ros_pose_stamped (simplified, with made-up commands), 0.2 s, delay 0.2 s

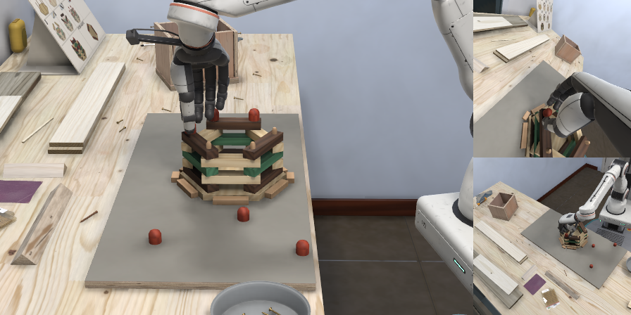R 636 -214 153, 0 0 -100, -17 -99 0, 32, tips 21 40 177, 30 93 178, 6 93 178, -18 94 173, -39 97 155. Base. Camera 829 1246 736, -18 -89 -42, -98 20 -1
pose: {position: {x: 0.6365, y: -0.2139, z: 0.1533}, orientation: {x: 0.996, y: -0.085, z: 0.002, w: 0.002}}
gripper: {position: 0.0321}
thumb: {thumb_x: 0.0214, thumb_y: 0.0396, thumb_z: 0.1767}
index: {index_x: 0.0299, index_y: 0.0933, index_z: 0.1776}
middle: {middle_x: 0.0056, middle_y: 0.0928, middle_z: 0.1777}
ring: {ring_x: -0.0176, ring_y: 0.0936, ring_z: 0.1727}
little: {little_x: -0.0394, little_y: 0.0969, little_z: 0.1552}
base: {forward: 0.0000, left: 0.0000, turn_left: 0.000}

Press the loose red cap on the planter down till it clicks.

pose: {position: {x: 0.6408, y: -0.1915, z: 0.1639}, orientation: {x: 0.996, y: -0.085, z: 0.001, w: 0.001}}
gripper: {position: 0.0319}
thumb: {thumb_x: 0.0216, thumb_y: 0.0402, thumb_z: 0.1768}
index: {index_x: 0.0299, index_y: 0.0934, index_z: 0.1776}
middle: {middle_x: 0.0057, middle_y: 0.0923, middle_z: 0.1784}
ring: {ring_x: -0.0176, ring_y: 0.0934, ring_z: 0.1726}
little: {little_x: -0.0394, little_y: 0.0970, little_z: 0.1551}
base: {forward: 0.0000, left: -0.0001, turn_left: 0.000}
